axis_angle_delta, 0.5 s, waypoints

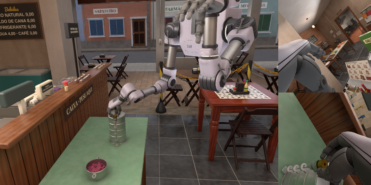R 417 -409 1025, -18 -25 -95, 84 -55 -1, 22, tips 15 29 124, 22 66 125, 5 65 125, -12 42 56, -28 39 52. L 566 291 1588, 57 5 -82, -82 -2 -57, 96, tips 15 12 123, 26 -105 124, 5 -106 125, -16 -106 122, -40 -102 103. Base. Camera 1082 676 1601, -60 -74 -31, -77 64 -3

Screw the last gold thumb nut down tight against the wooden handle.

right position: -0.4 -0.1 0.0; rotation: 0.00 -0.01 1.00 53.9; gripper: 2.2; thumb: 0.0 -0.1 0.0; index: 0.0 -0.1 0.0; middle: 0.0 0.1 -0.1; ring: 0.0 -0.1 0.1; little: 0.0 0.0 0.0
left position: 0.0 0.0 0.0
base: 0.0 0.0 0.0
